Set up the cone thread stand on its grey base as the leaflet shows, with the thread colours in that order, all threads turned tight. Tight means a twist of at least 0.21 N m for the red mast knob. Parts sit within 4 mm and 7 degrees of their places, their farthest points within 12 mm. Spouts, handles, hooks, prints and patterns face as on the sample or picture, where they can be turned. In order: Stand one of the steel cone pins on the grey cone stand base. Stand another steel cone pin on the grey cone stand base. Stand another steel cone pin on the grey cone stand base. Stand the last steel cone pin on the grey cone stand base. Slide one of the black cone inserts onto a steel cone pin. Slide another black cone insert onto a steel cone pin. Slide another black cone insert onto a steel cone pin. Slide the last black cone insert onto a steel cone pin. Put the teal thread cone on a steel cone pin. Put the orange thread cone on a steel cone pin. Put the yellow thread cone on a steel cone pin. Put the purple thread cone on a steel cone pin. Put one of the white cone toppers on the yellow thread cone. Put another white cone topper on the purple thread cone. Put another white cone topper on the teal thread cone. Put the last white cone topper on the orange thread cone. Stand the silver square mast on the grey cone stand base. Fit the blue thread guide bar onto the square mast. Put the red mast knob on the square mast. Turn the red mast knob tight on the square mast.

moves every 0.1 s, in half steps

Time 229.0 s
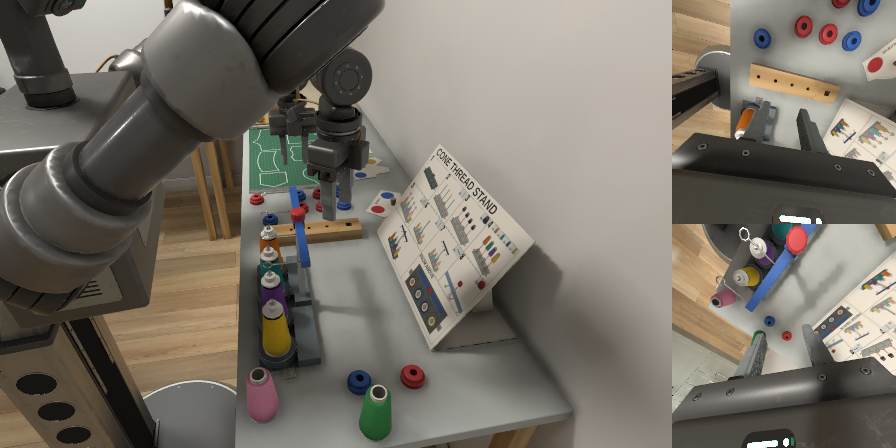C535 R502587388500600500544500590051e493504327 L475609477500600500598500518038e437520521

L499490494494500498500
L496480488487502498500
L488482471478504497500
L481494453472504495500
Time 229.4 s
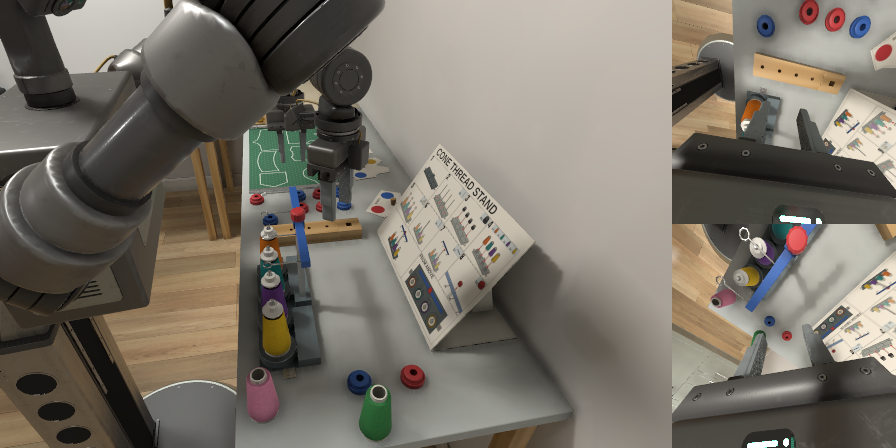C535 R501587388500600500544500590051e493504327 L474606473502599489599500517038e433520525

L478508444465504495500
L477518441465504495500
L479526442465504495500
L478530444463506494500e480558537
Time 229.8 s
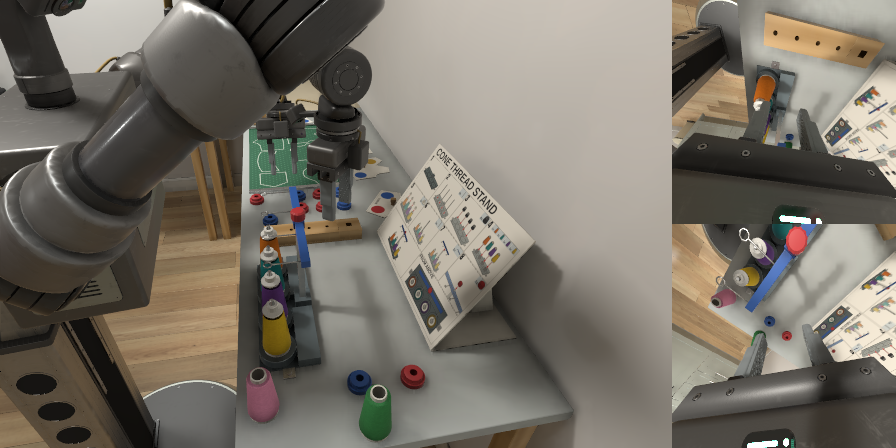C535 R501587389500600500544500590051e493504327 L470610461505594466599500514038e429529532

L478532444462506496500
L478532447462504496500
L480532448463504497500
L479534449463504497500
